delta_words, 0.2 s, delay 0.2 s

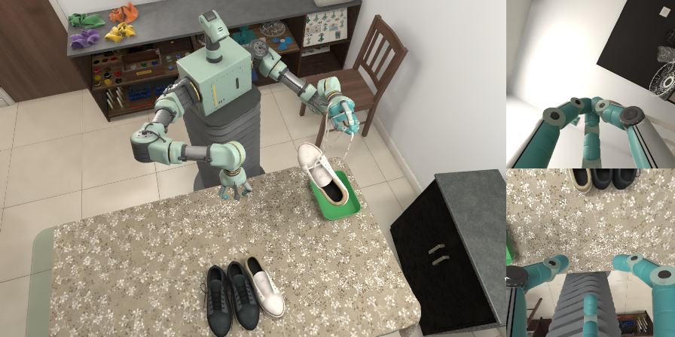R -87 1086 568, -1 100 0, -95 -1 32, 60, tips 0 -38 147, 33 19 147, -33 19 147. L 307 830 655, 15 -21 -97, -78 57 -24, 0, tips 0 7 149, 4 -2 147, -6 -1 148. Base. Camera 1564, -1 85 52, 100 1 0

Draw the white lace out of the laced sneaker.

R left 1 open 1t500500500i500500500m500500500 L left 1 up 1 tipaway 0 open 41t500470480i468518471m533517470 B500500500
